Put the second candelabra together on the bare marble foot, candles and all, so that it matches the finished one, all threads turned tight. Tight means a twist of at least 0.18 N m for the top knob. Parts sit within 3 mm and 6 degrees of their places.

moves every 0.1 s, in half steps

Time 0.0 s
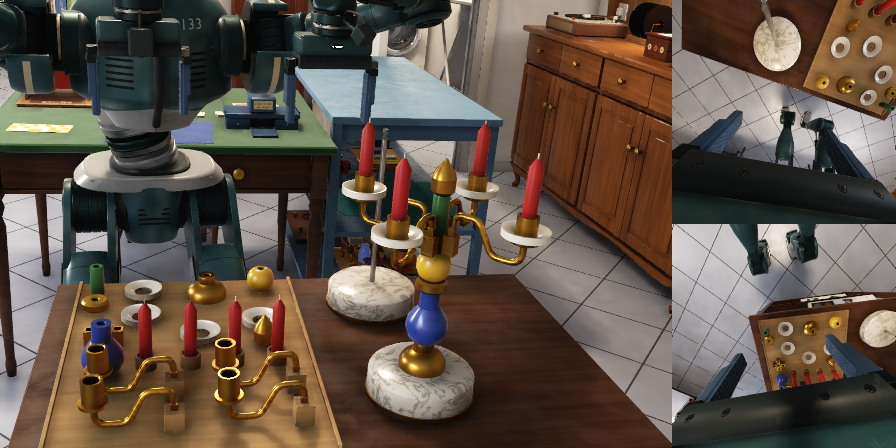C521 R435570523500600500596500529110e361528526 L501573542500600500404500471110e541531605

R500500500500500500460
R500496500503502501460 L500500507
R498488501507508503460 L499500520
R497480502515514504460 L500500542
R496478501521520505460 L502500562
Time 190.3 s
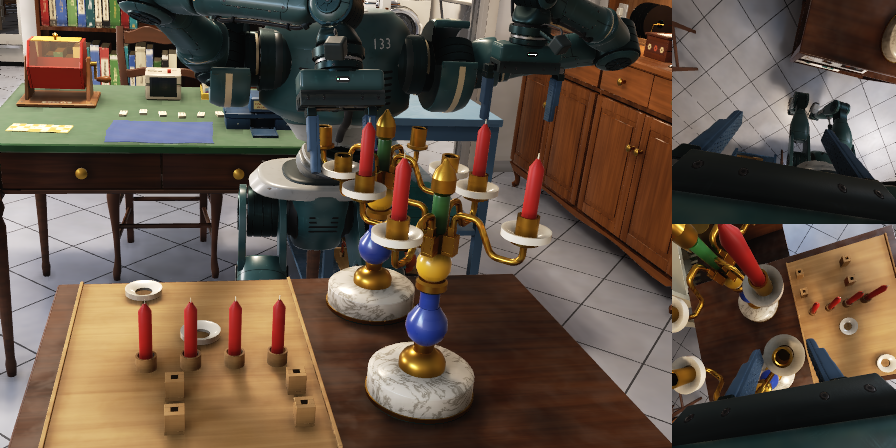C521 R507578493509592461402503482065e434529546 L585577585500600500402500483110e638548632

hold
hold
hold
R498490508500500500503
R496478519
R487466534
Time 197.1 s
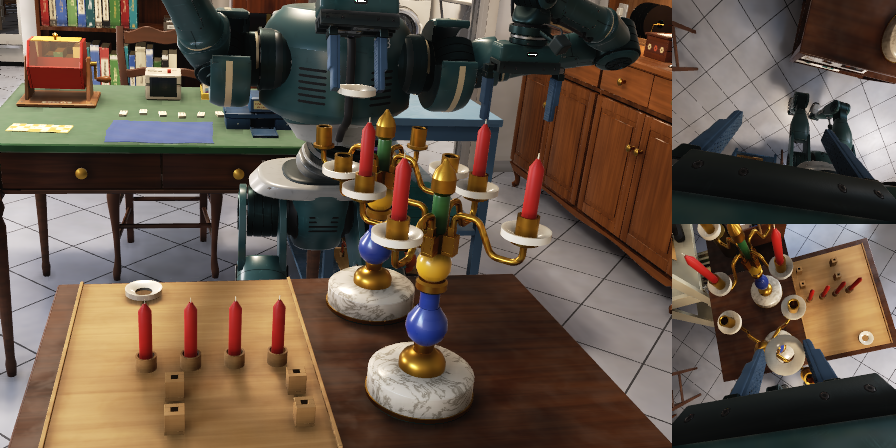C521 R513554518506590456402498482052e435514556 L585577585500600500402500483110e638547632

R586462565e579462523
R586470565
R580494559498500501500
R567520551
R545552534
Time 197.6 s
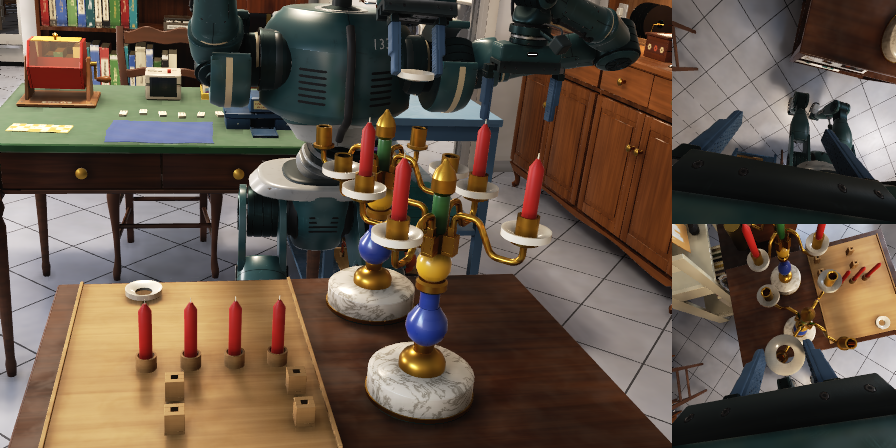C521 R534553533505589455402497483052e455507561 L585577585500600500402500483110e638548632

R526570521
R513562508
R504542502
R500520500
hold
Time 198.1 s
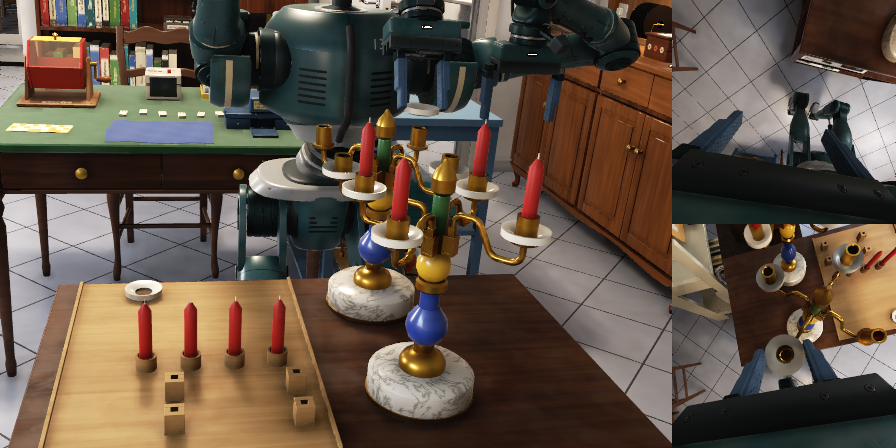C521 R537565535506589455402497482052e459510559 L585577585500600500402500483110e638548632

hold
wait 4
R501508504
R502514506
R503520505
R502524503
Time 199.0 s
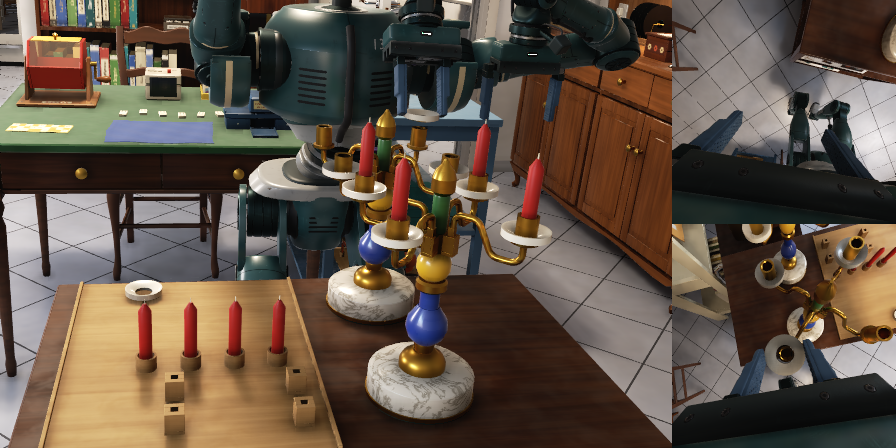C521 R537568536505589455402497483052e459510558 L585577585500600500402500483110e638548632

R499524503
R500520500
R499516498
R499516498
hold
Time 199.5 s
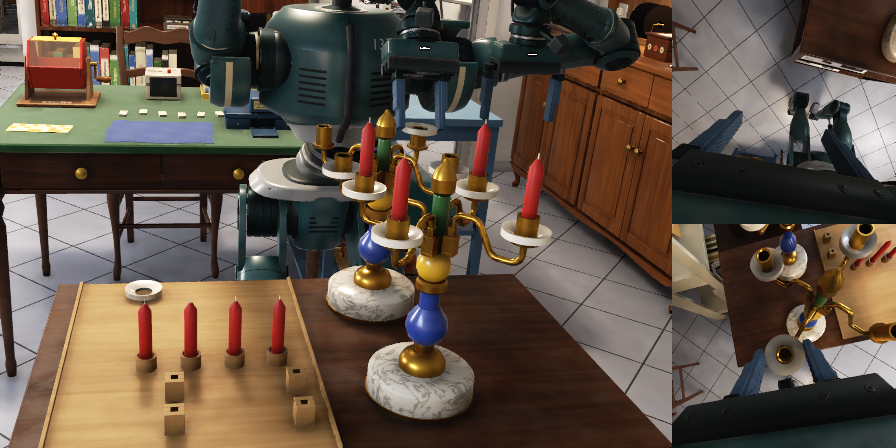C521 R537573536505589455402497482052e460512557 L585577585500600500402500483110e638548632

R500502500
hold
hold
R500510500
R500520500
R499526498
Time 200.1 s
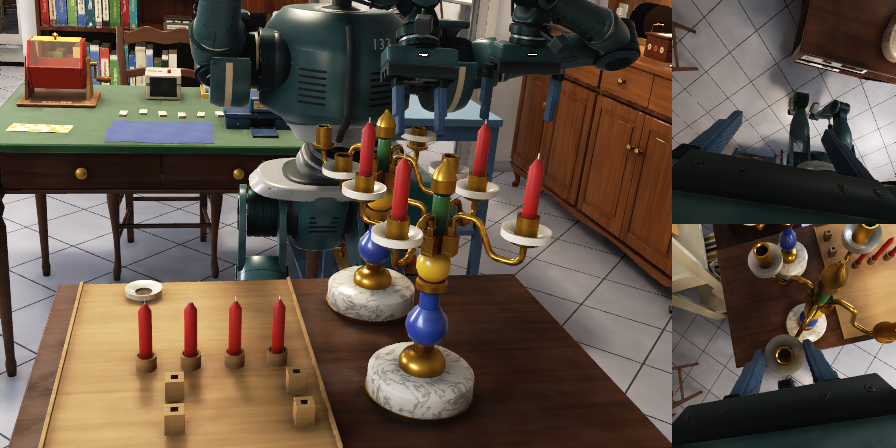C521 R537576536505589455402497483052e460513557 L585577585500600500402500483110e638548632

R499524498
R500514500
hold
hold
R499506498503500501514
hold
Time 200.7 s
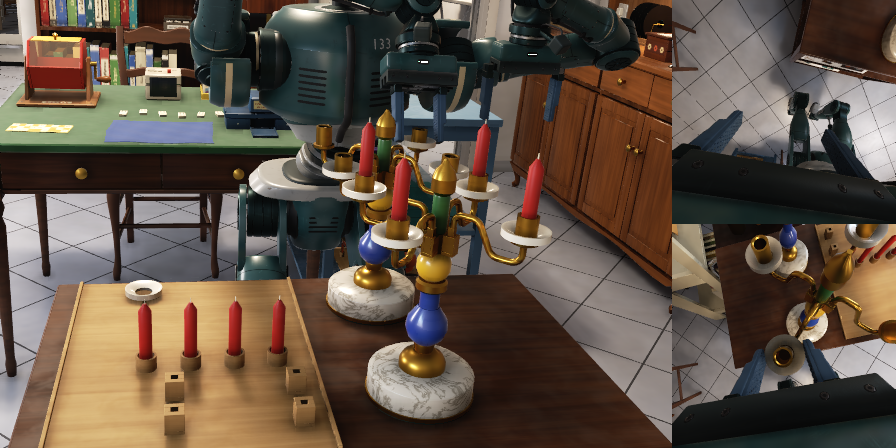C521 R537578536506589455402497482052e460514556 L585577585500600500402500483110e638548632

hold
hold
hold
hold
R498488508500500500503
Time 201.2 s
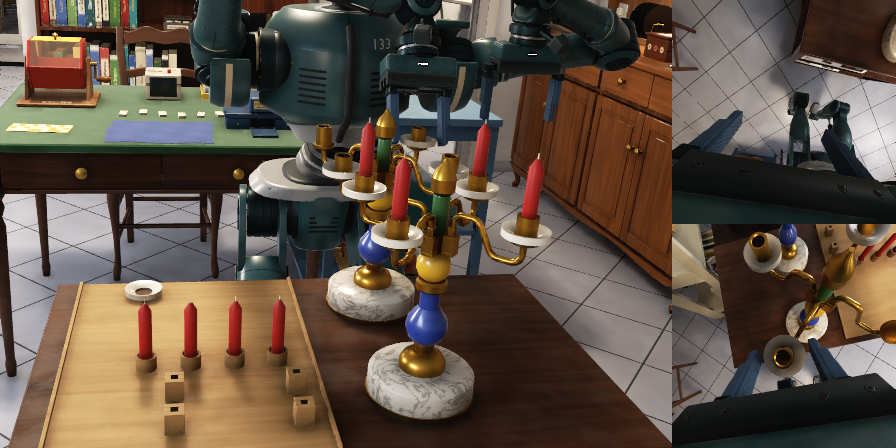C521 R537578536505590456402497482066e460514555 L585577585500600500402500483110e638548632

R494476519
R480468531500504500500e483474521
R463466538500508500500
R439486535500514500500
R419514524500518500500
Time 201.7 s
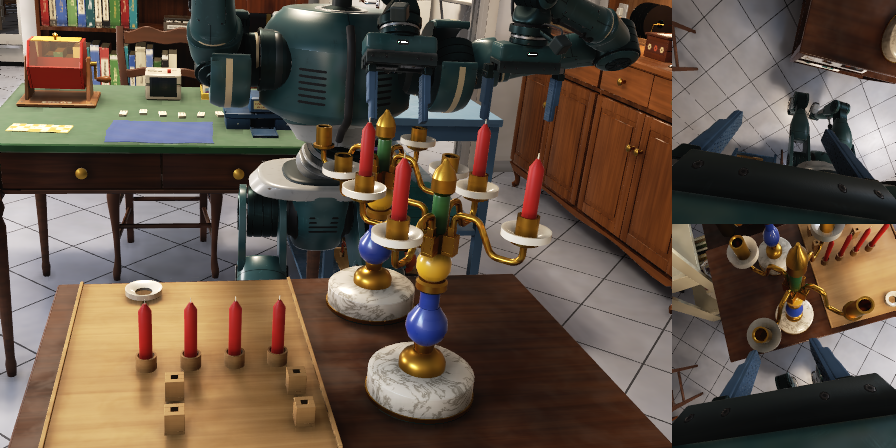C521 R526572544502589455401498490069e454508560 L585577585500600500402500483110e638548632

R406536511500522500500
R401548505502526499500
R399552502502526499500
R398552497503526501500
R398554490501526502500e433516502
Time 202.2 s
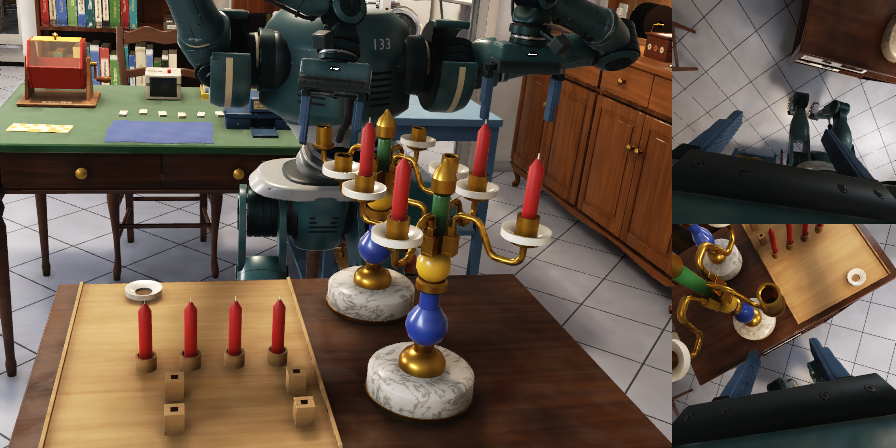C521 R499586545493590457401499513069e435510560 L585577585500600500402500483110e638548632

R401554483500526500500e432520503
R404552477500526500500e431528502
R405552471502526499500e429536503
R407552464500526500500
R410552458500526500500
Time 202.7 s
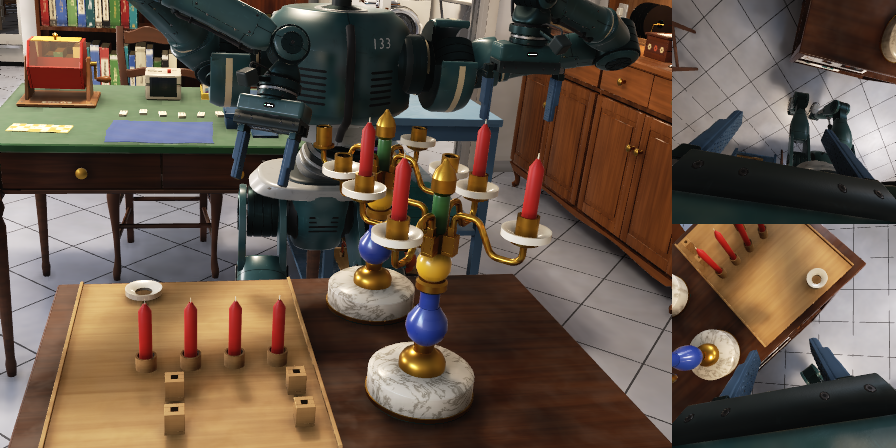C521 R473600537484590460407499536069e415519561 L585577585500600500402500483110e638547632

R412552449500524500500e425574501
R415548444500524500500e422596500
R416548441500524500500e430598507
R419548439500524500500e444578514
R424544443500522500500e458562517
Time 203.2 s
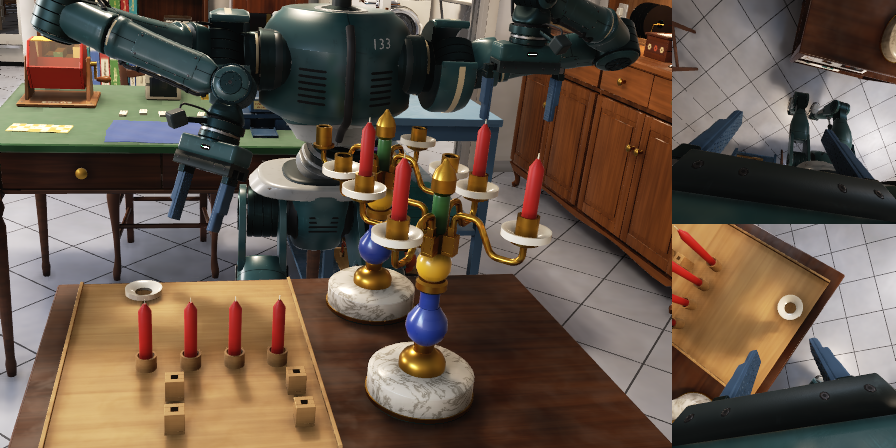C521 R451614523476591466417500556069e396541563 L584577585500600500402500483110e638548632

R434538451500520500500e469550514
R452528462498514501500e484528509
R472516478498508501500
R488506489
hold
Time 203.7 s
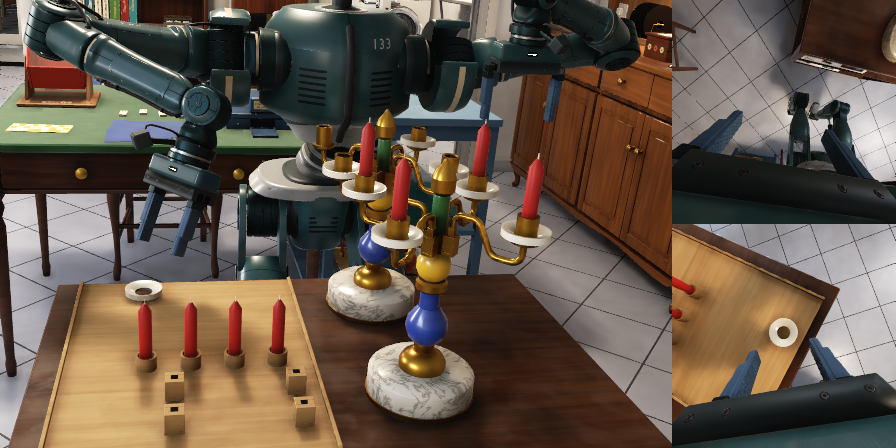C521 R441619516473591468423500564069e391548565 L585577585500600500402500483110e638548632

hold
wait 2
R497506495
R493518490
R487536485e498524497
R482548478e495536496
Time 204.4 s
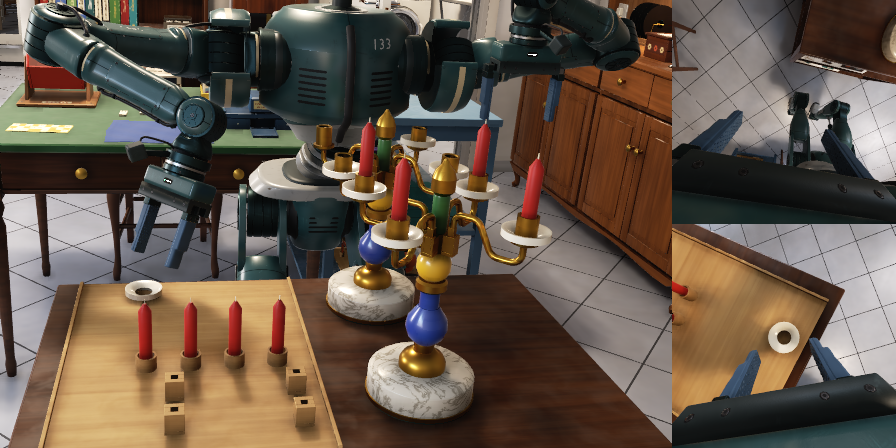C521 R439625514473591468423499564069e391550565 L585577585500600500402500483110e638548632

R480552478e498530497
R484546480499502498500e501518494
R490534485e504510495
R493520490
R495508496
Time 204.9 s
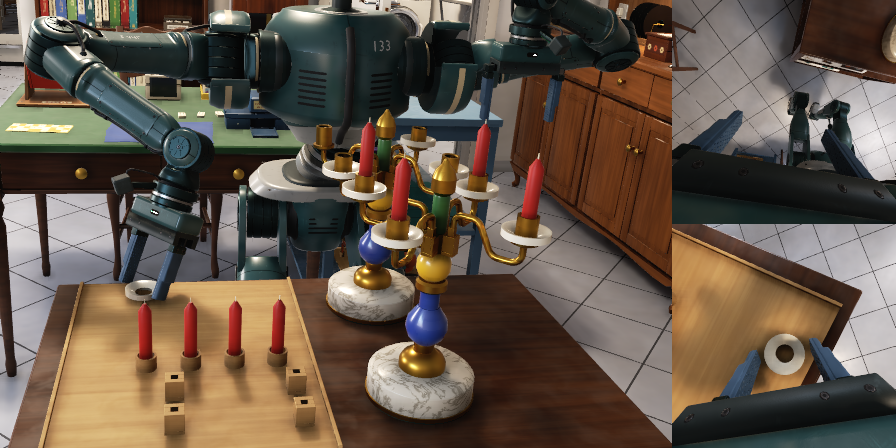C521 R436634509473591468423500564069e392555564 L585577585500600500402500483110e638548632

hold
R500500500
R500500500500500500460
R500500500500500500460
R500500500500500500460
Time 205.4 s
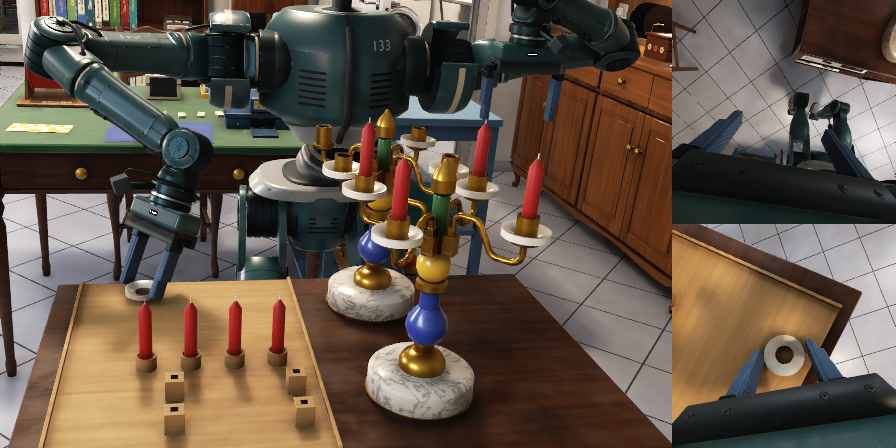C521 R435634509473591468423500564054e391556564 L585577585500600500402500483110e638548632

R500500500500500500460
R500500500500500500490
R500500500500500500490
R500500500500500500490
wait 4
R500488500
R503470501500498500500
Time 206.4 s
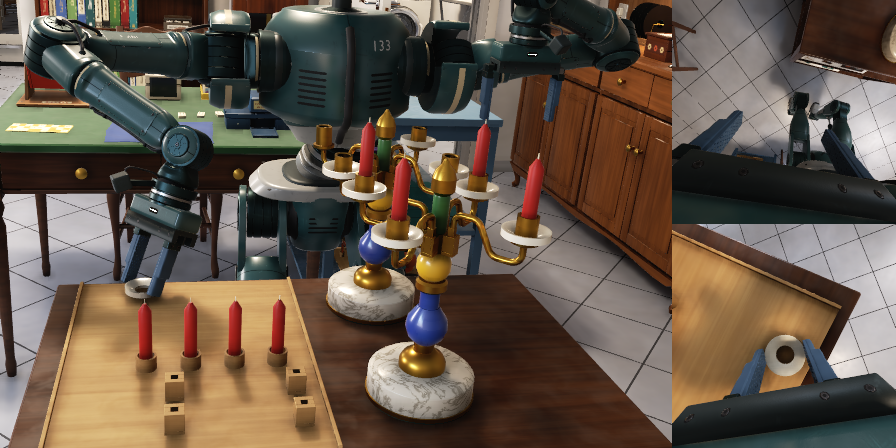C521 R436632509473591468423500564052e391555564 L585577585500600500402500483110e638548632

R512442504500494500500
R525420507500490500500
R541410513500484500500
R555410516498478501500e509464496
R561406518498476501500e519454492
